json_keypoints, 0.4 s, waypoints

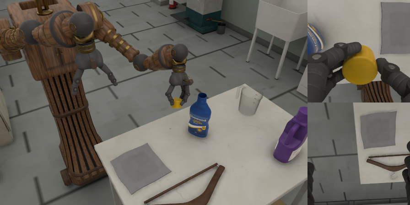R 675 25 494, 0 0 -100, 0 100 0, 126, tips 0 -75 145, 23 74 147, 0 74 147, -23 74 147. L 687 401 266, 26 -17 -95, -6 -99 16, 41, tips 0 32 145, 23 -6 146, 0 -27 147, -23 -23 147. Camera 1461 -160 1049, -67 37 -64, 50 87 -2
{"right": {"points": [675.3, 25.1, 614.0, 675.0, -48.0, 494.0, 675.5, 98.1, 493.9], "thumb": [0.0, -75.3, 145.1], "index": [23.0, 73.6, 146.7], "middle": [0.0, 73.6, 146.7], "ring": [-23.0, 73.6, 146.7]}, "left": {"points": [656.0, 421.3, 380.4, 685.4, 371.1, 271.0, 688.9, 431.6, 261.4], "thumb": [0.0, 32.2, 144.5], "index": [23.0, -5.7, 145.7], "middle": [0.0, -26.9, 146.8], "ring": [-23.0, -22.6, 146.8]}}

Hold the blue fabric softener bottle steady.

{"right": {"points": [675.6, 25.1, 613.9, 675.4, -47.9, 493.9, 675.7, 98.2, 493.9]}, "left": {"points": [634.0, 454.6, 419.9, 684.0, 419.1, 314.1, 665.5, 460.0, 301.8], "thumb": [0.0, 9.8, 138.5], "index": [23.0, 0.5, 142.8], "middle": [0.0, -12.7, 143.5], "ring": [-23.0, -9.4, 142.6]}}
